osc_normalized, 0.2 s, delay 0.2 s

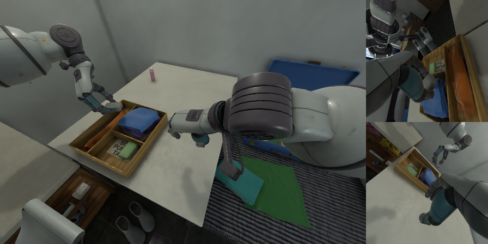R 457 98 157, 24 3 -97, 10 99 6, 55, tips 22 20 153, 29 96 155, 6 96 154. L 490 468 152, 23 -40 -89, 87 49 0, 40, tips 22 -26 153, 30 -86 155, 6 -87 154. Base. Head 22 49. Camera 237 29 500, 61 25 -75, 37 -93 0

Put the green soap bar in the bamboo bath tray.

[0.014, -0.050, 0.007, 0.005, 0.008, -0.005, 0.07, 0.000, 0.000, 0.000, 0.000, 0.000, 0.000, 0.000, 0.000, 0.000, -0.184, -0.052, -0.042, 0.000, 0.001, -0.157, 0.58, 0.000, 0.000, 0.000, 0.000, 0.000, 0.000, 0.000, 0.000, 0.000, 0.000, 0.000, 0.000, 0.000, 0.000]
